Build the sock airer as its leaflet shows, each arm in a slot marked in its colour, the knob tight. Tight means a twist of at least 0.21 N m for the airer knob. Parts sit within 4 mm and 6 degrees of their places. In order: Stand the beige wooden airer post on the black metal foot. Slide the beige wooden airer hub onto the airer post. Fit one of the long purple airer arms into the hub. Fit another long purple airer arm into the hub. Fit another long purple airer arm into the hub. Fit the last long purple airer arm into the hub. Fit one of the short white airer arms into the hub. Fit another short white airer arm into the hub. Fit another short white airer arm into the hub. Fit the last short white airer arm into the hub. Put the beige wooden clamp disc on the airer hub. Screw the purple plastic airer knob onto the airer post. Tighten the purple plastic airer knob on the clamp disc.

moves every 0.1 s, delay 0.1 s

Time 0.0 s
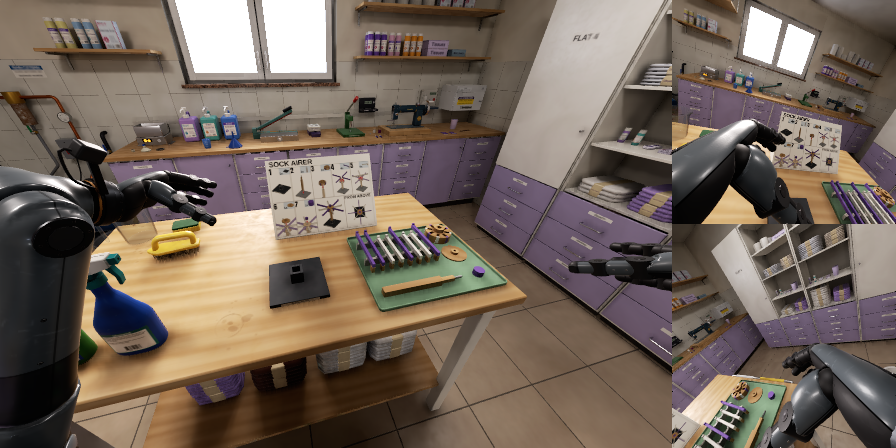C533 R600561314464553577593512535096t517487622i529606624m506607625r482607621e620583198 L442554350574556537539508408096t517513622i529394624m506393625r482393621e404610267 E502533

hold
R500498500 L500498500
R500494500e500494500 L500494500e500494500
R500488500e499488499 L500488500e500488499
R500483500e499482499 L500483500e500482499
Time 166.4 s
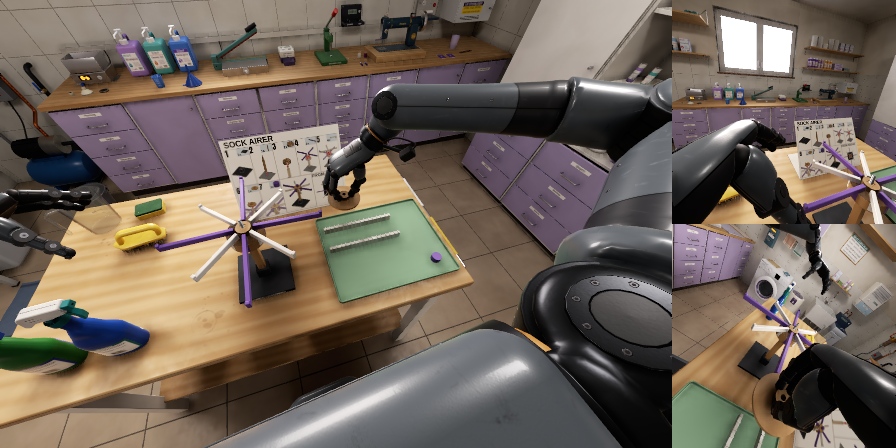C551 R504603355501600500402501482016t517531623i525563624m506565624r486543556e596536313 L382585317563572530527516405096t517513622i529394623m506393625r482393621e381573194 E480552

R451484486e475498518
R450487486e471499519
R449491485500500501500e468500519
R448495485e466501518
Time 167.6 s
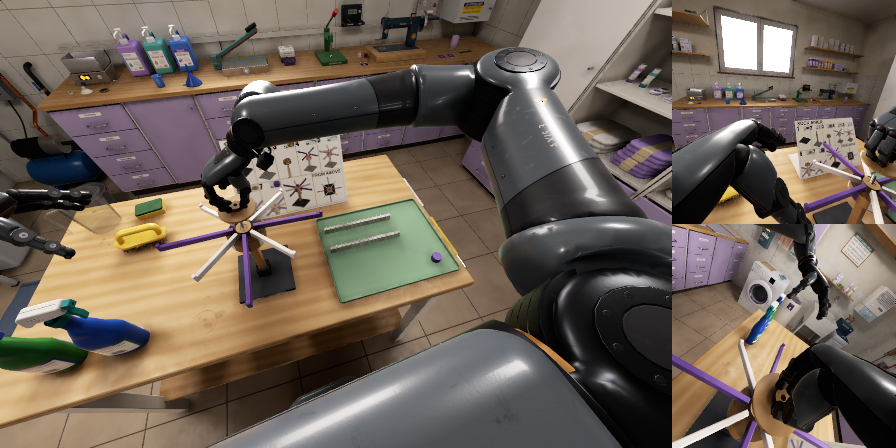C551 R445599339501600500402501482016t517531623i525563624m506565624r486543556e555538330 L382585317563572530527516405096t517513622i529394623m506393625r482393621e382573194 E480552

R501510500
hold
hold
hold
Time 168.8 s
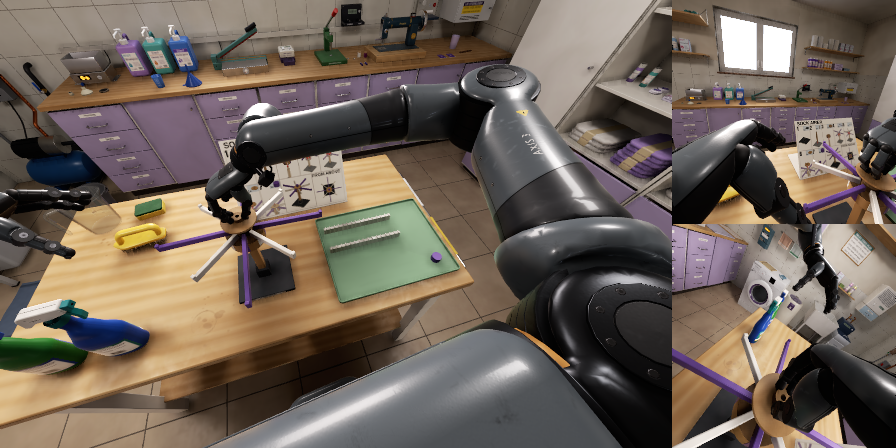C551 R445607339500600499402500482016t517531623i525563624m506565624r486543556e555541330 L382585317563572530527516405096t517513622i529394623m506393625r482393621e381573194 E480552

R501501499
hold
Rt501515495
hold
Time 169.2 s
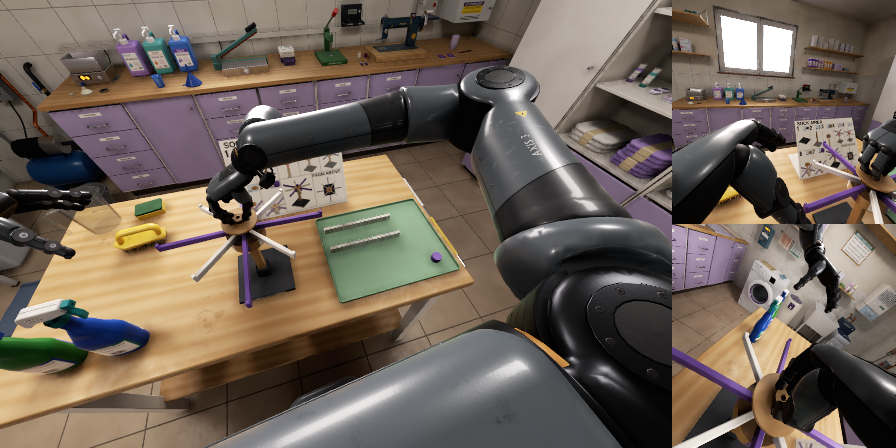C551 R445607339500600499402500482016t517531623i525563624m506565624r486543556e555542330 L382585317563572530527516405096t517513622i529394623m506393625r482393621e381573194 E480552

hold
R500505500
R500511500501500499500e498501500
R501513500e498500500
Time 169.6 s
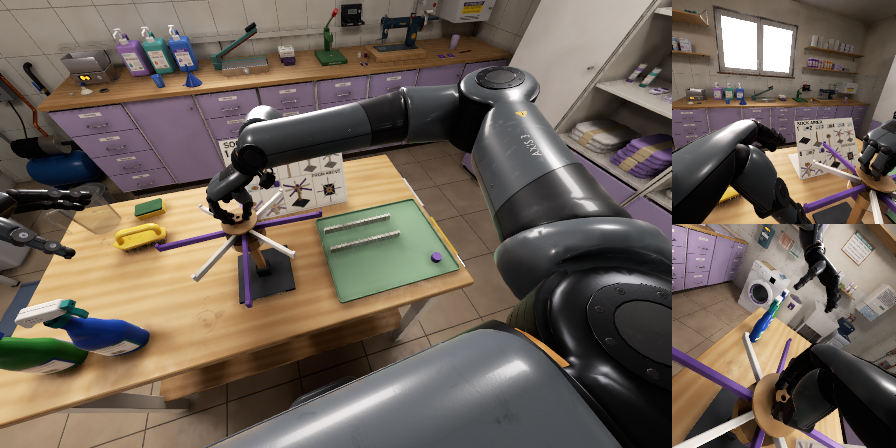C551 R446609339500600499402500482016t516531623i525563624m506565624r486543556e554542330 L382585317563572530527516405096t517513622i529394623m506393625r482393621e381573194 E480552

R500511500
R500507500
hold
hold
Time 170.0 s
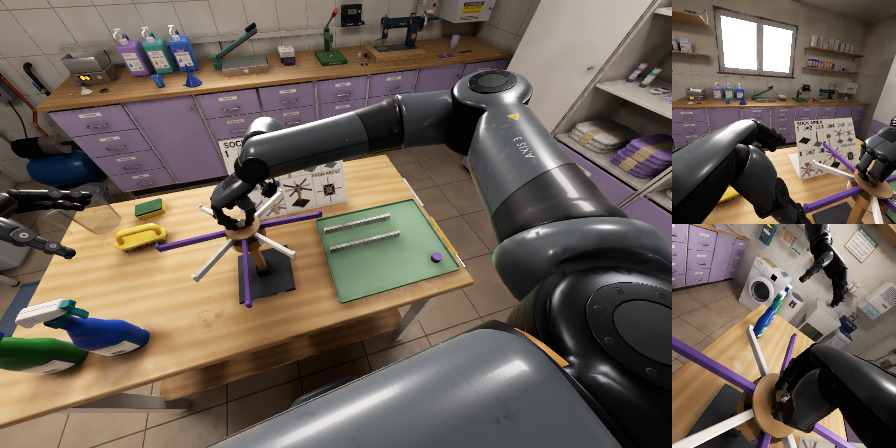C551 R446613339501600500402501482016t516531623i525563624m506565624r486543556e553543330 L382585317563572530527516405096t517513622i529394623m506393625r482393621e381573194 E480552

Rt502512497i500494498m500494498
Rt501504499i500498499m500498499
Rt500499500i500501500m500501500
Rt500499500i500501500
Rt500498500i500502500m500502500
Rt500498500i500502500m500503500
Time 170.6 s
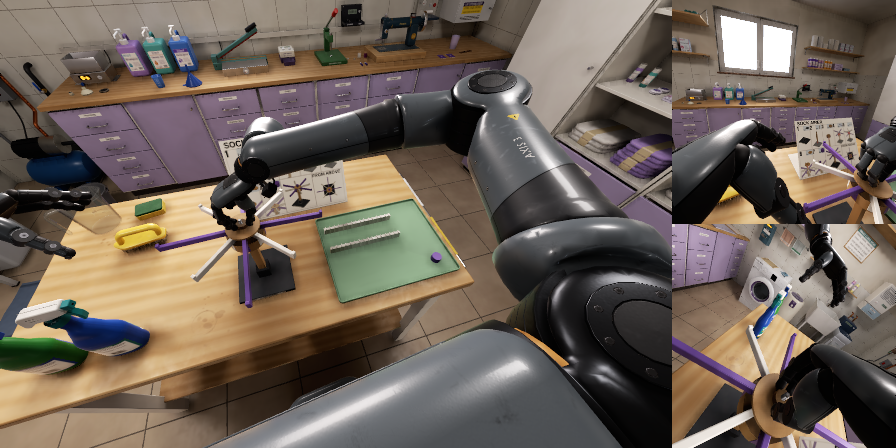C551 R446613339501600500402501482020t516529624i525564624m506567625r486543556e553543330 L382585317563572530527516405096t517513622i529394623m506393625r482393621e381573194 E480552

Rt500494500i501506500m500506500r500499502
Rt500486500i501511500m500511500r500499505
Ri501511500r500497507
Rt501492500m500505500r500498507
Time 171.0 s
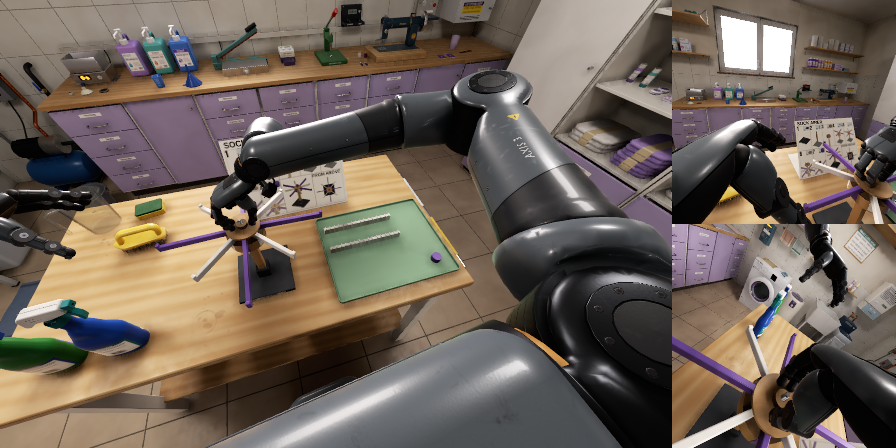C551 R446613339501600500402501482041t516518624i526574624m506577625r487541561e553543330 L382585317563572530527516405096t517513622i529394623m506393625r482393621e381573194 E480552

Ri500504500r500499505
Rr500500503
Rr500500502
hold
R500498500
R500490500
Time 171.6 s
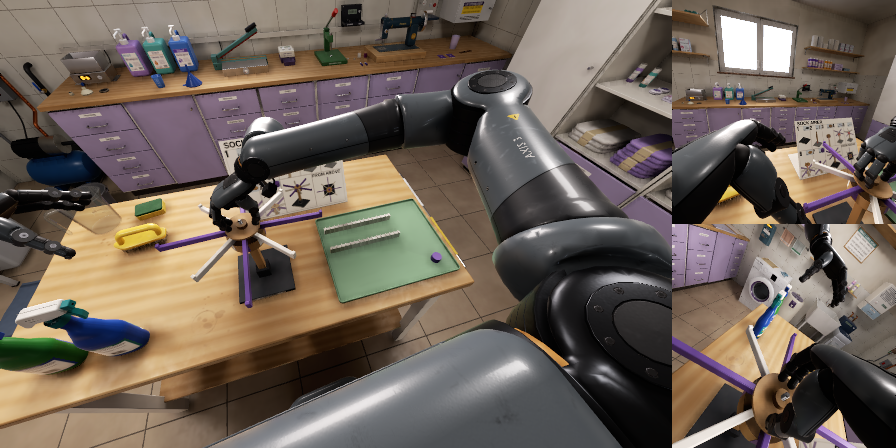C551 R446613339501600500402501482046t517515624i526578624m506578624r487540567e553543330 L382585317563572530527516405096t517513622i529394623m506393625r482393621e381573194 E480552

R503481500
R519482502501499500500
R536488504501498500500
R549496505500497500500e541495492
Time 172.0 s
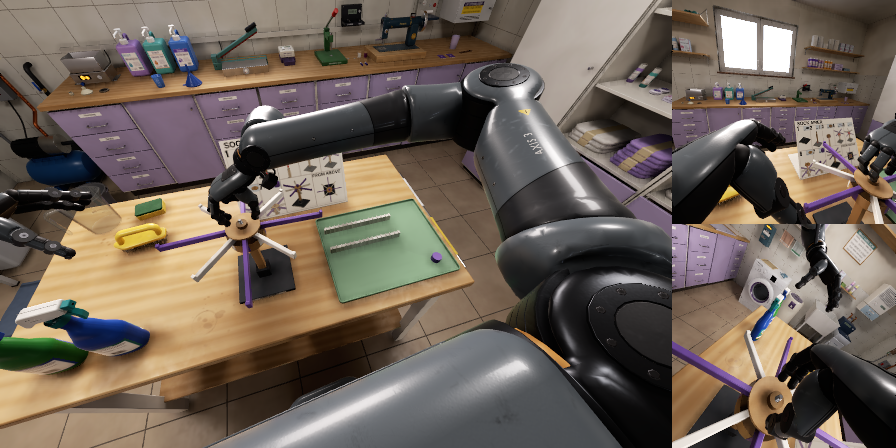C551 R453606340501600501402501481046t517515624i526578624m506578625r487540567e562540329 L382585317563572530527516405096t517513622i529394623m506393625r482393621e382573194 E480552

R554501506499497500500e545495488
R555507506499497500500
R553511506500497500500 L500500500
R551517505
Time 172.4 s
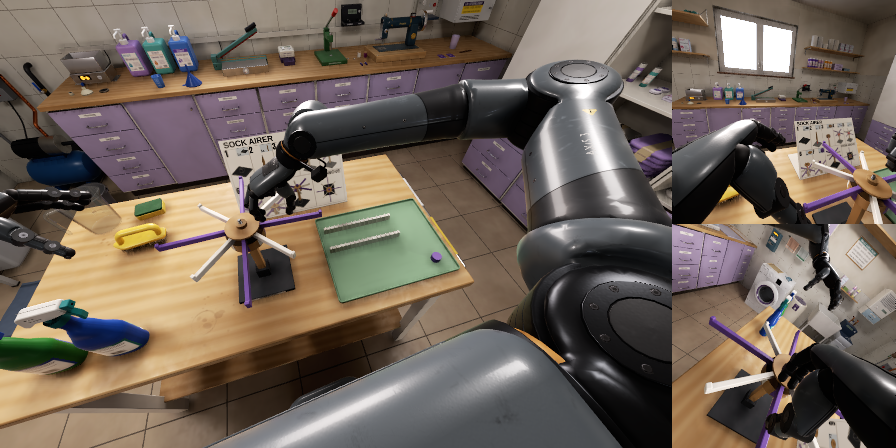C551 R473607342500600500403500477046t517515624i526578624m506578625r487540567e580539323 L382585317563572530527516405096t517513622i529394623m506393625r482393621e381573194 E480552

R551520505499498499500
R550522504499497499500e529501482
R550523505500497499500e527500481
R550524505500497499500e523501482
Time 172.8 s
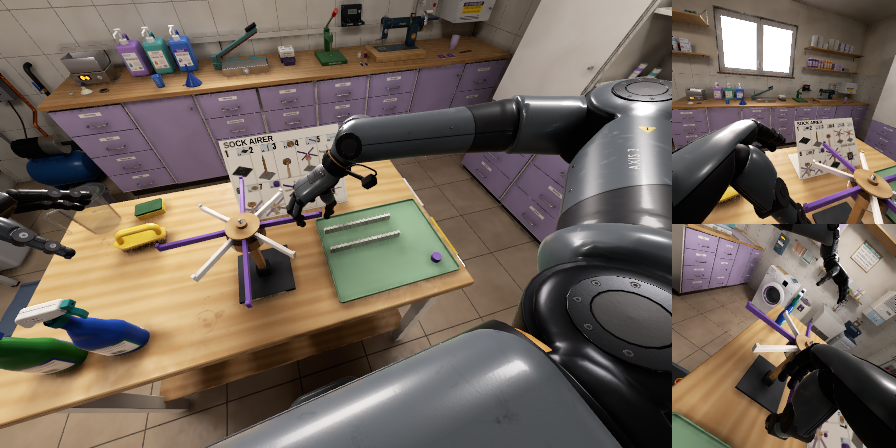C551 R495616344500600500404500474046t517515624i526578624m506578625r487540567e594541315 L382585317563572530527516405096t517513622i529394623m506393625r482393621e381573194 E480552

R549524504499497499500
R549523504500497500500
R549523504500497500500
R549523505
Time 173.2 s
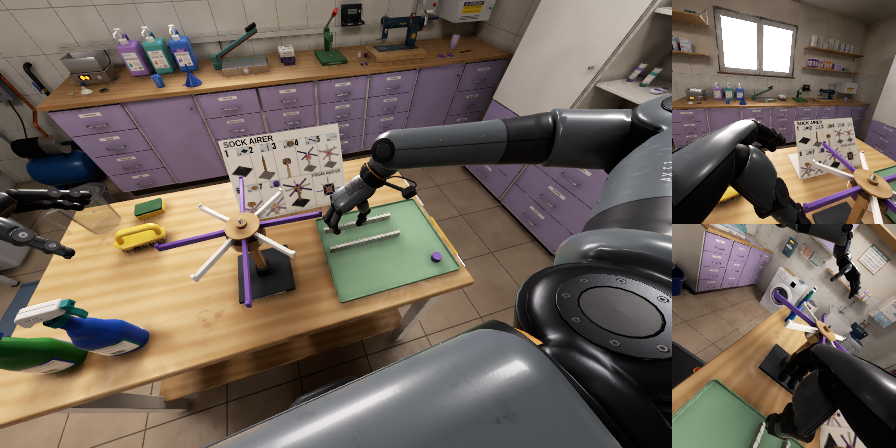C551 R516626345500600500405500469046t517515624i526578624m506578625r487540567e603541307 L382585317563572530527516405096t517513622i529394623m506393625r482393621e381573194 E480552

R549523505500498499500
R550524505500497499500
R549524504500497499500e507499491
R549523504500497499500
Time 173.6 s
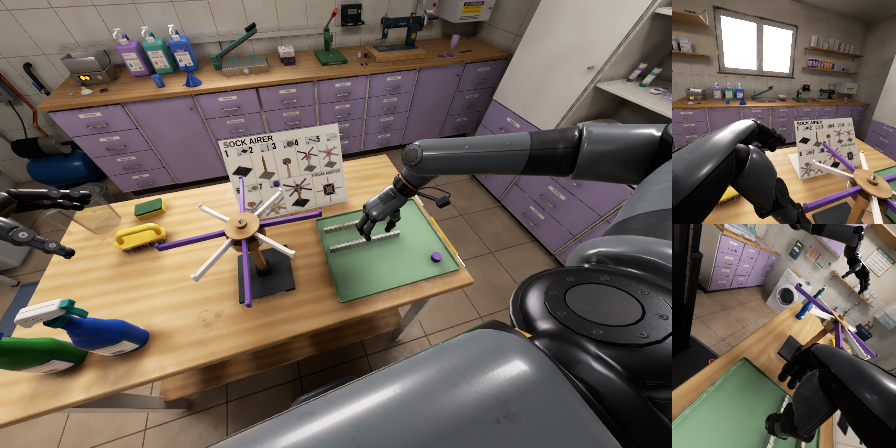C551 R537636347500600500406500466046t517515624i526578624m506578625r487540567e607542301 L382585317563572530527516405096t517513622i529394623m506393625r482393621e381573194 E480552

R549522505500497499500
R549524504499497500500
R549524504500497500500
R549524505500497499500
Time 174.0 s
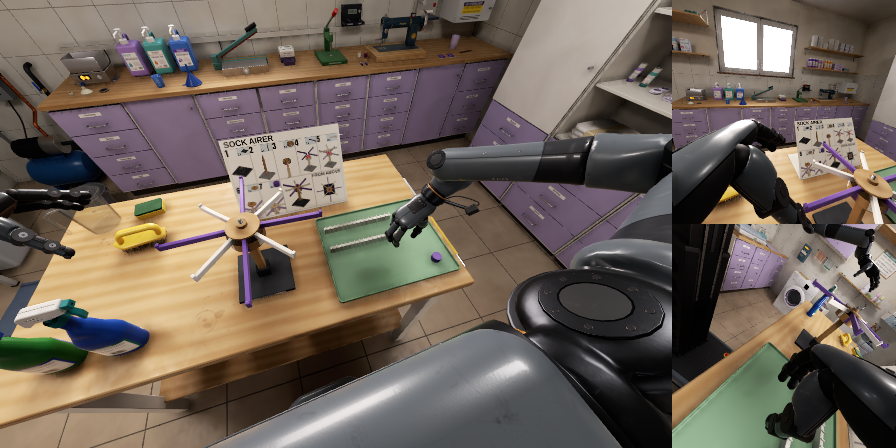C551 R559646348500600499407500462046t517515624i526578624m506578625r487540567e609544300 L382585317563572530527516405096t517513622i529394623m506393625r482393621e381573194 E480552

R549523505500498499500
R547522504500498499500
R545522503500497499500e497514506
R535522502e494513508
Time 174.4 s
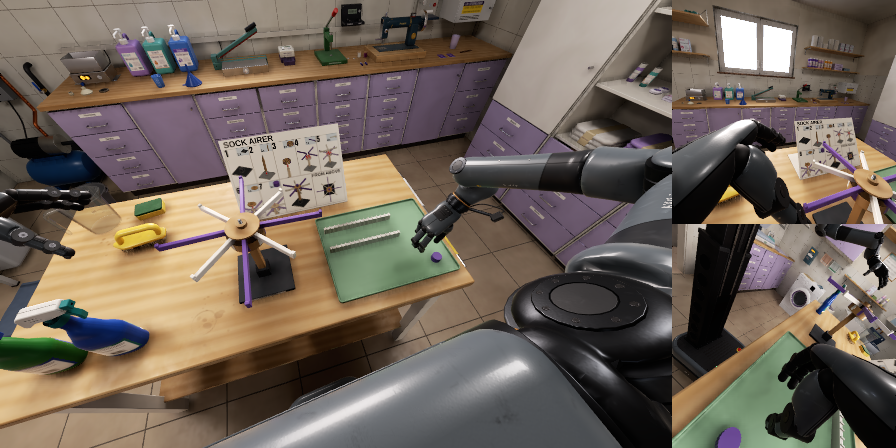C551 R579656350501600499409501459046t517515624i526578624m506578625r487540567e609550301 L382585317563572530527516405096t517513622i529394623m506393625r482393621e381573194 E480552

R523521502500499500500e494516507
R512520501
R505517500
R501510500
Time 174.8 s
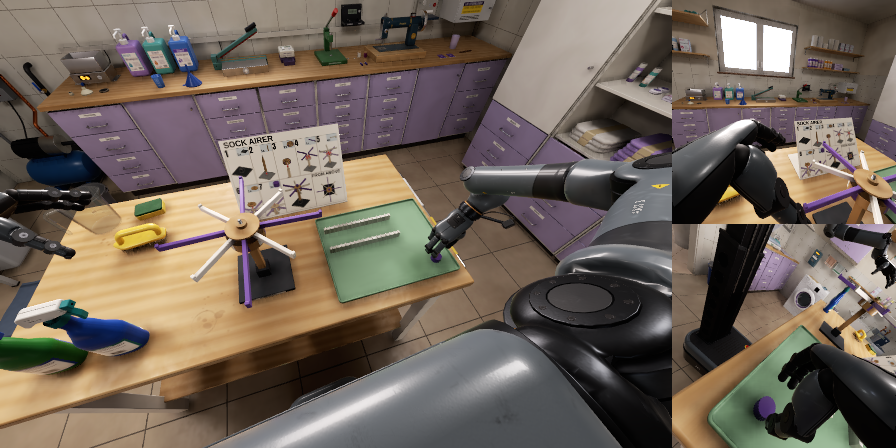C551 R588665350501600499410500457046t517515624i526578624m506578625r487540567e606556303 L382585317563572530527516405096t517513622i529394623m506393625r482393621e381573194 E480552

hold
hold
R500499500
hold
hold
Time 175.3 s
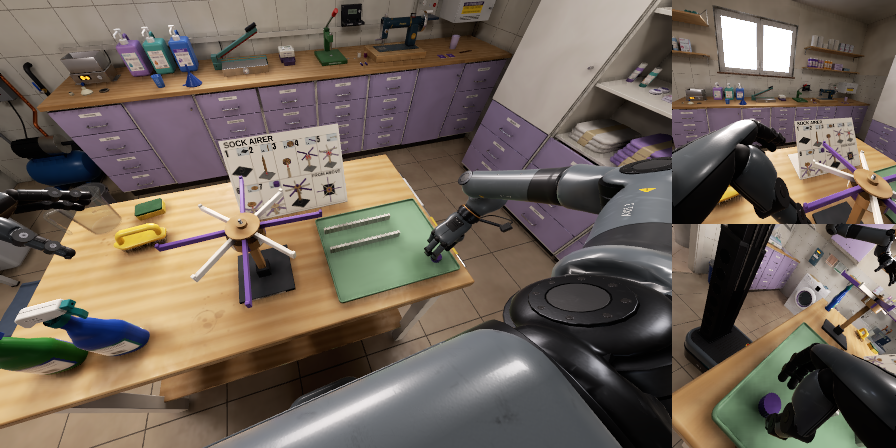C551 R588666351501600499410501457046t517515624i526578624m506578625r487540567e606557303 L382585317563572530527516405096t517513622i529394623m506393625r482393621e381573194 E480552

R500505499t500503500i500498500m500498500
R500511499500500501500i500499500
R500514499t500509499i500497500m500496499r500500498
R500513500t500501500i500499500m500499500r500501500
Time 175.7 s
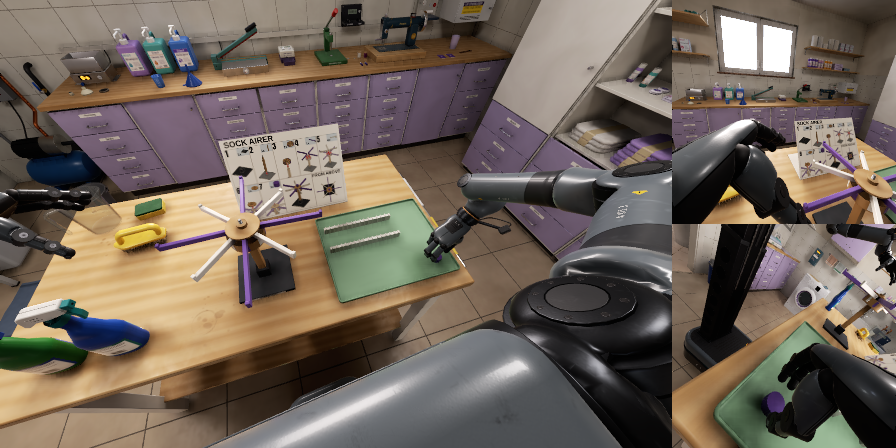C551 R588670350500600499410500457041t517519623i526577624m506575624r487540566e605560304 L382585317563572530527516405096t517513622i529394623m506393625r482393621e381573194 E480552

R500512500r500500501
R500511499r500500501
hold
R500502500
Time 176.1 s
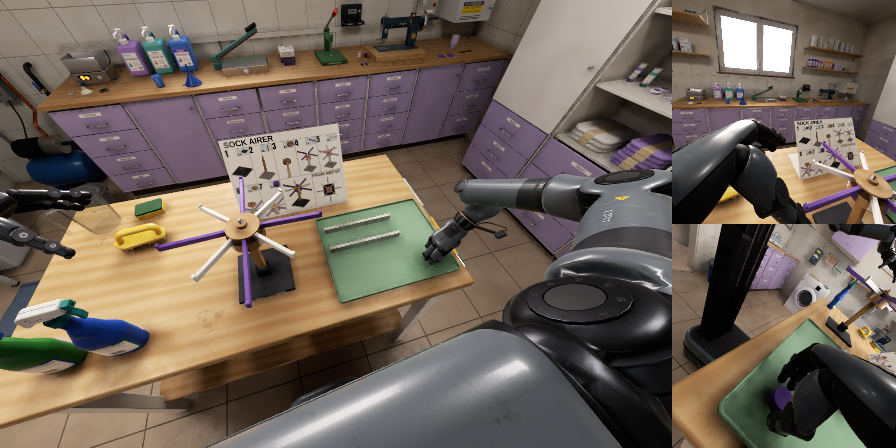C551 R588674350500600499410500457040t517519624i526576624m506575624r487540567e604563305 L382585317563572530527516405096t517513622i529394623m506393625r482393621e381573194 E480552

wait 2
Rt500503500i500498500m500497500
Rt500505500i500496500m500495500
hold
Rt500504500i500496500m500495500
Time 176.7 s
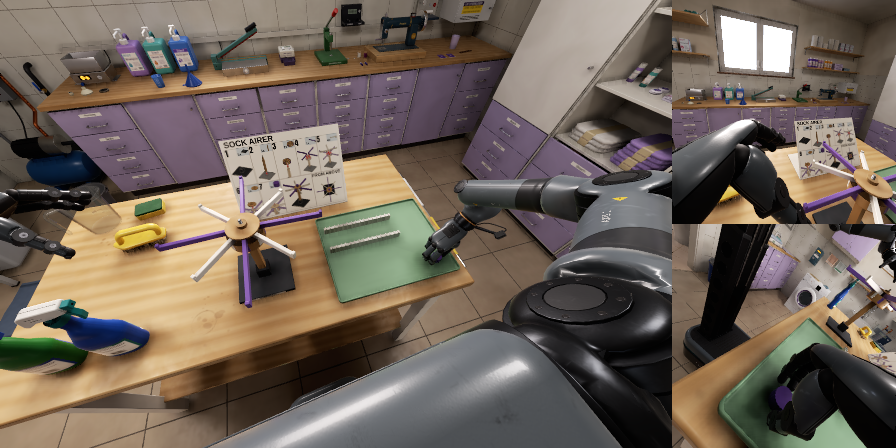C551 R588674350500600499410500457033t517522624i526573624m506571624r487540567e604564305 L382585317563572530527516405096t517513622i529394623m506393625r482393621e381573194 E480552

Rt500504500i500496500m500495500
Rt500504500i500496500m500495500
Rt500504500i500496500m500498500
Rt500499500i500496500m500501500
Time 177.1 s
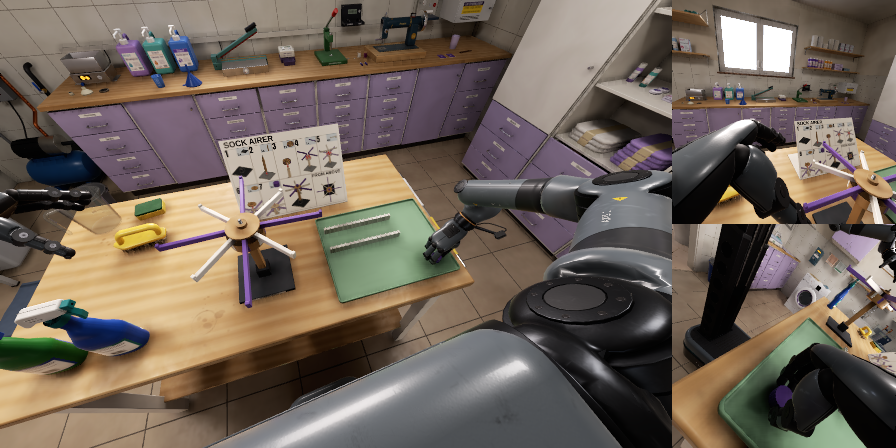C551 R588674350500600499410500457027t517525624i526569624m506568625r487540567e604563305 L382585317563572530527516405096t517513622i529394623m506393625r482393621e381573194 E480552

Ri500496501
Rt500504499i500499500m500497499
Rt501513497i500498499m500494498r500500498
Rt501514497i500498498m500493498r500500497
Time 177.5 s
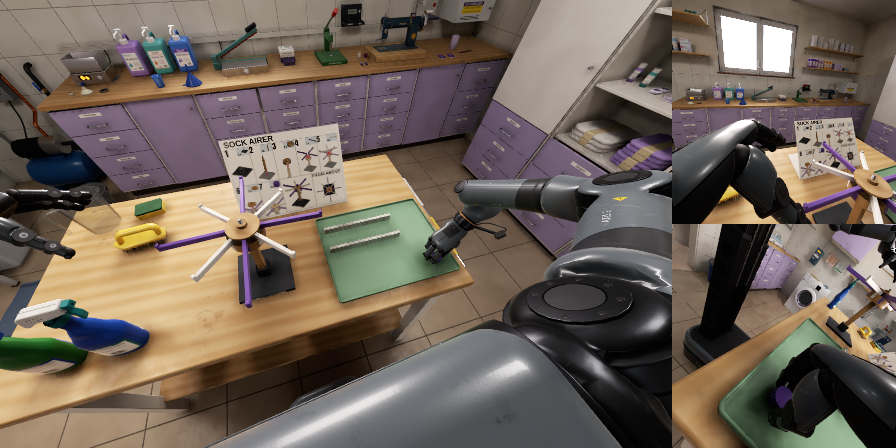C551 R588674350500600499410500457026t517525624i525567625m506567625r487540566e604563305 L382585317563572530527516405096t517513622i529394623m506393625r482393621e381573194 E480552

Rt501514497i500496499
Rt501513497i500494499m500492498r500500497
Rt501513497r500500497
Rm500492497
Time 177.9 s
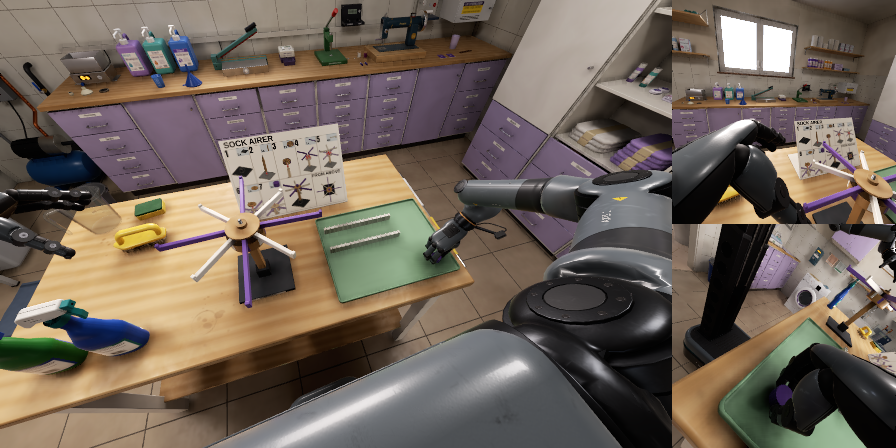C551 R588674350500600499410500457024t517527623i525567625m506567625r487540562e604563305 L382585317563572530527516405096t517513622i529394623m506393625r482393621e381573194 E480552

Rt501514496m500492497r500500497
Ri500494498
R500498500t501515496m500492497r500500497
R500490500i500493498
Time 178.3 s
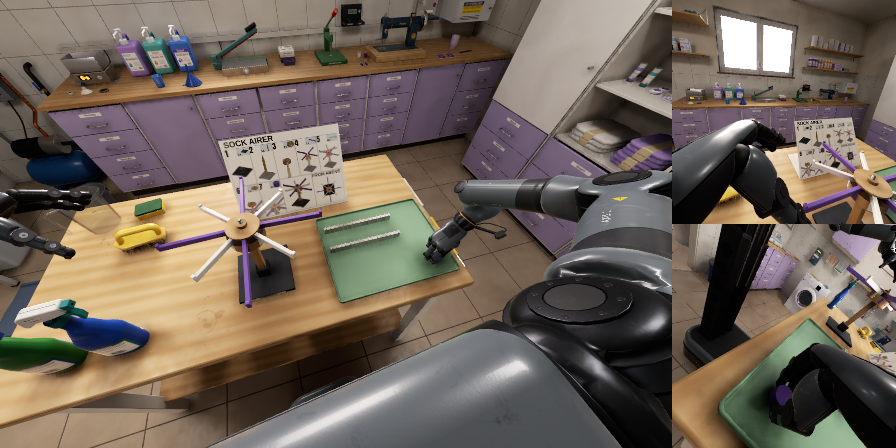C551 R588674350500600499410500457024t517527623i525567624m506567625r487540559e604563305 L382585317563572530527516405096t517513622i529394623m506393625r482393621e381573194 E480552

R498479500t501516496m500491497r500501498
R492468499500498500500e508472494
R485461499500497500500
R471463498500494500500t501518495i499492498m500490496r500501499
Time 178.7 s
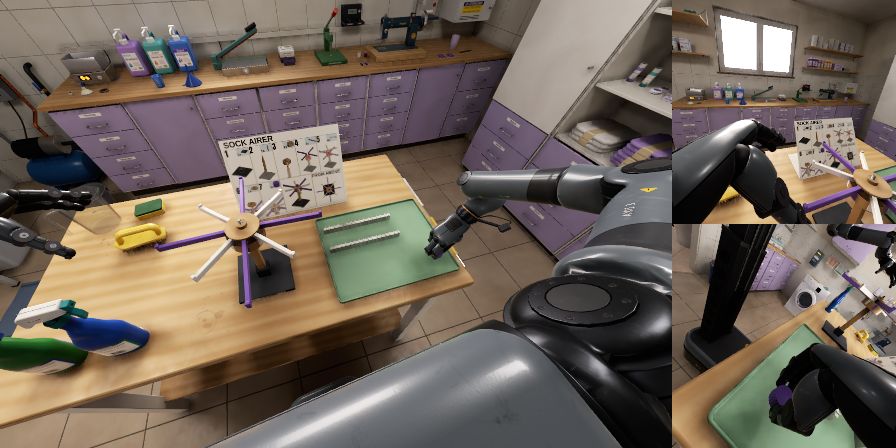C551 R585662350500600500411500455024t517527623i525567624m506567625r487541557e607554302 L382585317563572530527516405096t517513622i529394623m506393625r482393621e381573194 E480552

R459470496500492500500
R453473496500491501500r500501499
R453473497499490501500
R453473496499490500500
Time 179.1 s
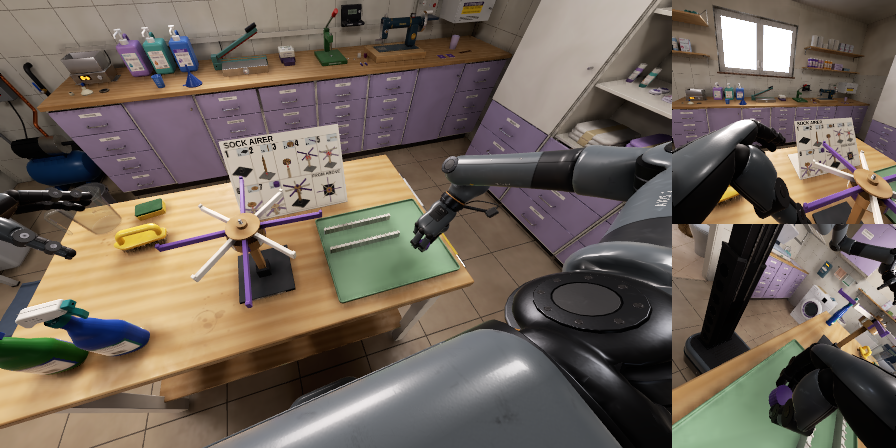C551 R567650349500600500417500444023t517527623i525566624m506567624r486542556e608547302 L382585317563572530527516405096t517513622i529394623m506393625r482393621e381573194 E480552

R453473496500491500500
R453473496500491501500e491493510
R453474495499490501500
R453473496499490500500
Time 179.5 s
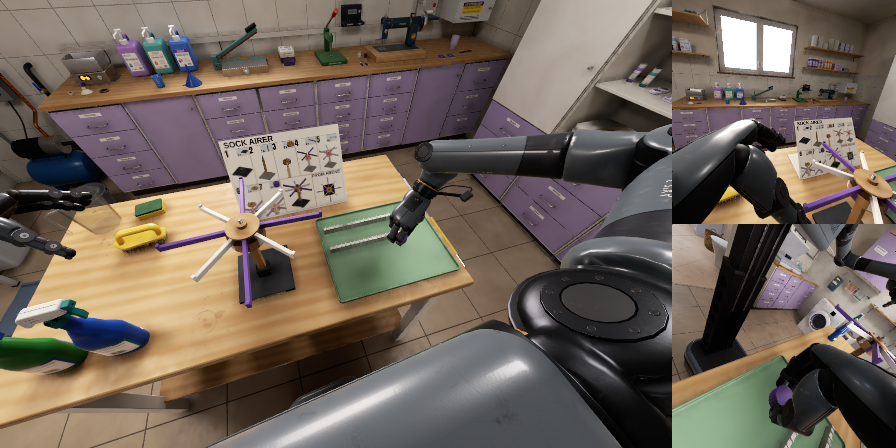C551 R546638347500600500426500433023t517527623i525566624m506567624r486542556e604545306 L382585317563572530527516405096t517513622i529394623m506393625r482393621e381573194 E480552

R453474496500491500500
R453473496500491501500
R454473496500491501500
R454473496499491500500e477497519
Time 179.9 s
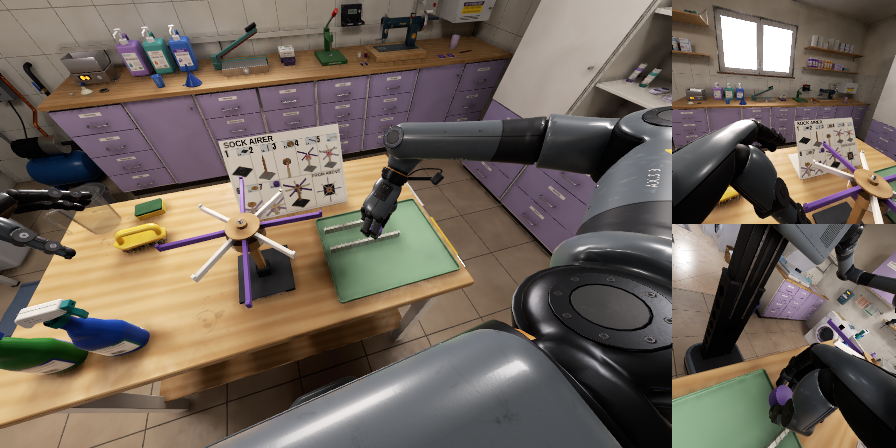C551 R526627346500600500436499423023t517527623i525566624m506567624r486542556e598545312 L382585317563572530527516405096t517513622i529394623m506393625r482393621e381573194 E480552

R453474496499491500500
R453474496500491500500
R453474495500490501500
R453473496500490501500
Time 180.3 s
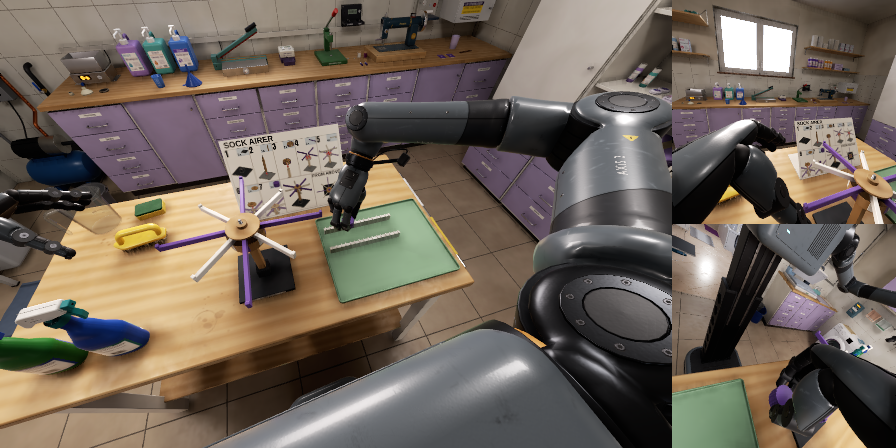C551 R506615344500600499448499415023t517527623i525566624m506567624r486542556e586545321 L382585317563572530527516405096t517513622i529394623m506393625r482393621e381573194 E480552

R453473496500491500500e463495517
R454473495500491500500
R453474495500491501500
R452477495500491501500
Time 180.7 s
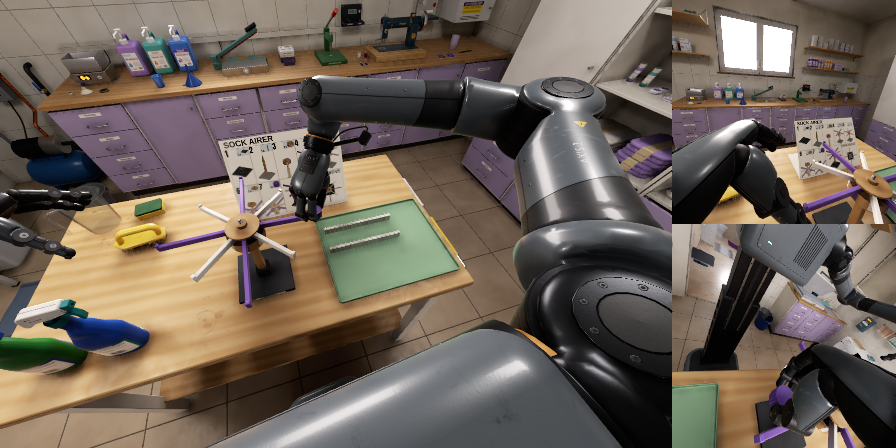C551 R486604342500600499460499408023t517527623i525566624m506567624r486542556e569543328 L382585317563572530527516405096t517513622i529394623m506393625r482393621e381573194 E480552

R451480496500490500500e449497509
R449485496500490500500e445496505
R447490495500491500500
R448496495500491500500
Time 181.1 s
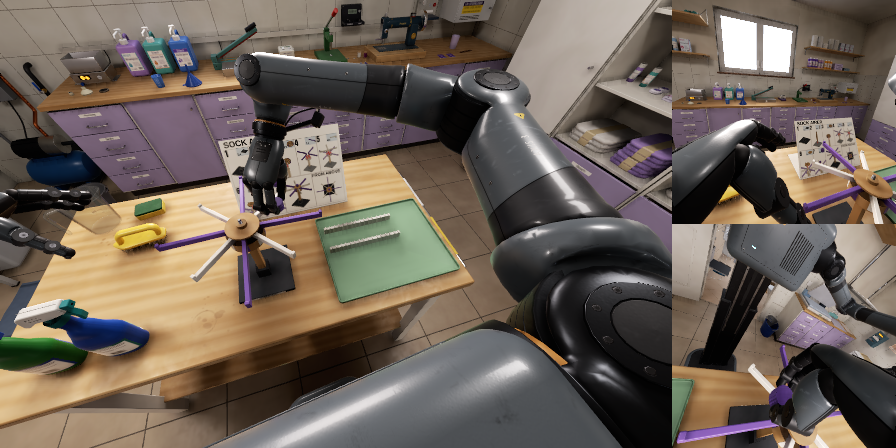C551 R464597341500600498474498404023t517527623i525566624m506567624r486542556e545543330 L382585317563572530527516405096t517513622i529394623m506393625r482393621e381573194 E480552

R451500495500491501500
R460505496500493501500
R471510497501495500500e461505488
R485514499e478504492
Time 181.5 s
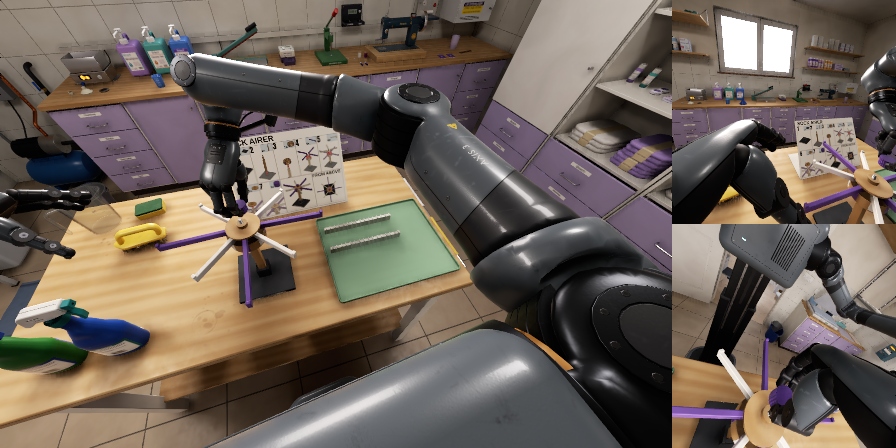C551 R447599339500600498484498401023t517527623i525566624m506567624r486542556e524546326 L382585317563572530527516405096t517513622i529394623m506393625r482393621e382573194 E480552

R495515500501499501500e492506498
R500510500e499504501
hold
R501500500
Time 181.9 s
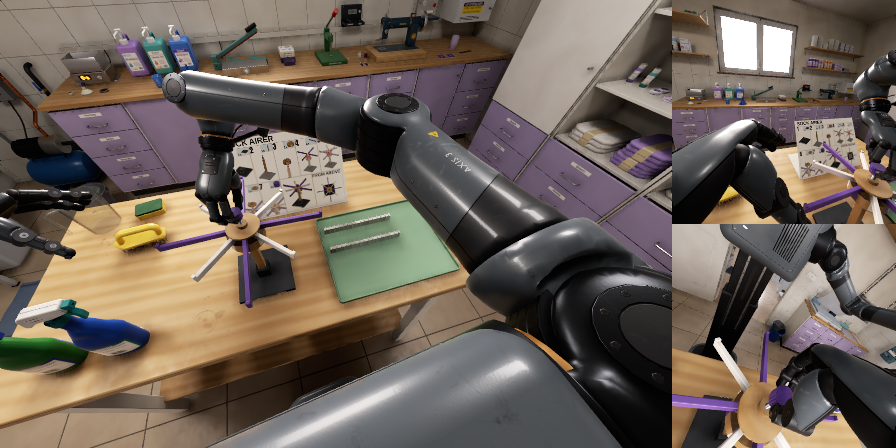C551 R445603339500600498485498401023t517527623i525566624m506567624r486542556e521547325 L382585317563572530527516405096t517513622i529394623m506393625r482393621e381573194 E480552

hold
hold
R502505501
R504509502501500501500
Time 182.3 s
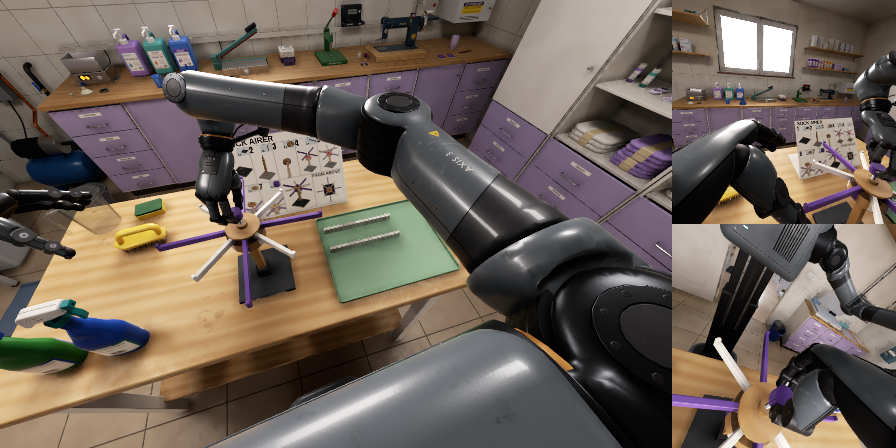C551 R445605340500600499485499401023t517527623i525566624m506567624r486542556e522548325 L382585317563572530527516405096t517513622i529394623m506393625r482393621e381573194 E480552

R503510502
R502508501
R500505500
R500502499
